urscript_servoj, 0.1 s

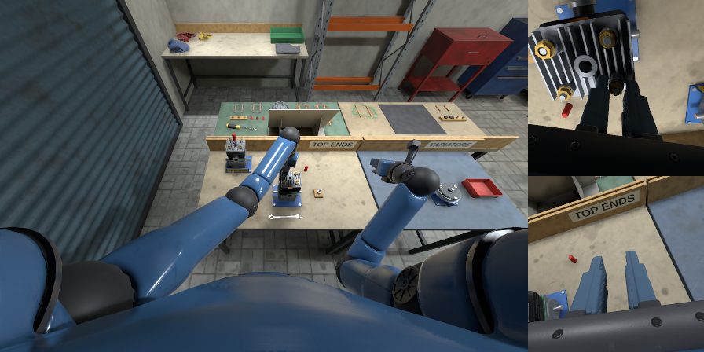R joints 36 9 129 21 -90 163, 521 -437 377, 78 -12 -62, -16 -99 0, 24. L joints -31 46 51 0 -97 12, 601 -99 211, 0 0 -100, 33 94 0, 19. Torso joints 843. Base. Head 0 56. Camera 101 0 907, 56 0 -83, 0 -100 0
servoj([0.6262, 0.1519, 2.2600, 0.3645, -1.5668, 2.8371]) # right
rq_move(190) # right
servoj([-0.5440, 0.8083, 0.8836, -0.0007, -1.6881, 0.2061]) # left
rq_move(203) # left
set_torso([0.843])
set_base([0.000, 0.000, 0.0000])
set_head([0.0002, 0.9771])

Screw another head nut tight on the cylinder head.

servoj([-0.5450, 0.8128, 0.8763, -0.0028, -1.6870, 0.7039]) # left
set_base([0.000, 0.000, -0.0002])
set_head([-0.0012, 0.9764])
